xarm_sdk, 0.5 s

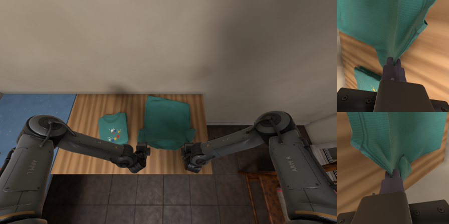R 369 -115 99, 58 0 -81, 81 -1 58, 2. L 370 146 98, 58 -1 -81, -81 0 -58, 2. Base. Head 0 66. Camera 220 0 925, 41 0 -91, 0 -100 0
right.set_servo_cartesian([369.4, -115.1, 98.6, 144.2, 0.0, 89.6])
right.set_gripper_position(23)
left.set_servo_cartesian([369.9, 145.7, 98.0, -144.6, -0.1, -90.4])
left.set_gripper_position(23)
base.move(0.0, 0.0, 0.0)
head.move(0.0, 65.9)

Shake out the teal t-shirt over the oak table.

right.set_servo_cartesian([302.8, -114.4, 52.0, 142.6, -0.1, 89.6])
right.set_gripper_position(2)
left.set_servo_cartesian([303.3, 144.3, 50.9, -142.9, -0.1, -89.9])
left.set_gripper_position(0)
base.move(0.2, 0.0, 0.0)
